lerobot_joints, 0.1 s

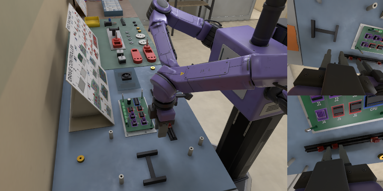R joints 115 25 64 117 -52 -80 113, 383 -38 48, 0 0 -100, -11 -99 0, 27. L joints 142 21 39 103 -23 -74 63, 480 119 132, 0 0 -100, -9 -100 0, 27. Torso joints 657. Base. Camera 707 562 696, -26 -72 -64, -95 32 3
{"right_j1.pos": 115.2, "right_j2.pos": 25.1, "right_j3.pos": 64.2, "right_j4.pos": 117.5, "right_j5.pos": -52.4, "right_j6.pos": -79.9, "right_j7.pos": 113.0, "right_grip.pos": 29, "left_j1.pos": 141.8, "left_j2.pos": 21.2, "left_j3.pos": 39.3, "left_j4.pos": 103.5, "left_j5.pos": -23.0, "left_j6.pos": -73.6, "left_j7.pos": 63.0, "left_grip.pos": 29, "t1.pos": 656.9, "forward.pos": 0.0, "left.pos": 0.0, "turn_left.pos": 0.0}

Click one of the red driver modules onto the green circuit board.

{"right_j1.pos": 113.6, "right_j2.pos": 24.4, "right_j3.pos": 62.8, "right_j4.pos": 117.2, "right_j5.pos": -55.2, "right_j6.pos": -77.8, "right_j7.pos": 113.2, "right_grip.pos": 29, "left_j1.pos": 141.8, "left_j2.pos": 21.3, "left_j3.pos": 39.3, "left_j4.pos": 103.5, "left_j5.pos": -23.0, "left_j6.pos": -73.6, "left_j7.pos": 63.0, "left_grip.pos": 29, "t1.pos": 656.9, "forward.pos": 0.0, "left.pos": 0.0, "turn_left.pos": 0.0}
